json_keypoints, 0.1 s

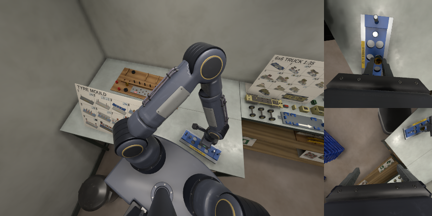R 331 -431 1157, 1 0 -100, 29 96 0, 110. L 306 -61 838, 0 0 -100, 100 1 0, 23. Base. Head 35 61. Camera 26 35 1575, 39 27 -88, 57 -82 0
{"right": {"points": [330.6, -431.0, 1277.3, 312.1, -493.2, 1157.2, 350.4, -369.0, 1157.4]}, "left": {"points": [305.8, -61.2, 958.1, 327.0, -60.6, 838.0, 284.1, -61.2, 838.1]}, "base": [0.0, 0.0, 0.000], "head": [0.603, 1.073]}

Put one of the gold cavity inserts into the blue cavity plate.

{"right": {"points": [330.5, -431.1, 1277.3, 312.0, -493.4, 1157.3, 350.3, -369.2, 1157.3]}, "left": {"points": [306.5, -62.0, 955.5, 316.3, -61.5, 835.5, 296.3, -61.8, 835.5]}, "base": [0.0, -0.1, 0.000], "head": [0.601, 1.071]}
